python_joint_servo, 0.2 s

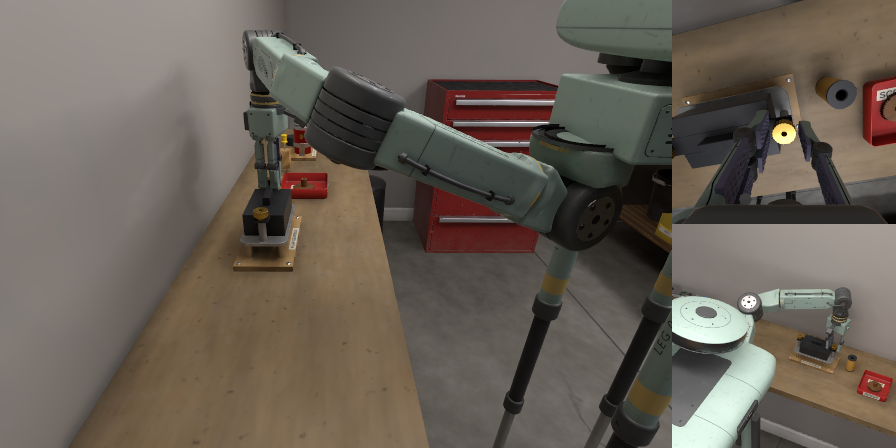R joints -20 113 84 87 -112 -97 -57, 704 -243 118, 0 0 -100, -21 -98 0, 34. Torso joints 609. Base. Camera 570 534 406, 0 -89 -46, -100 0 1
arm.servo_j([-0.345, 1.967, 1.469, 1.518, -1.960, -1.686, -1.002])
arm.gripper.move(0.034)
torso.move(0.609)
base.move(0.000, 0.000, 0.000)

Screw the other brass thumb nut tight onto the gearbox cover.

arm.servo_j([-0.344, 1.976, 1.479, 1.515, -1.970, -1.680, -1.512])
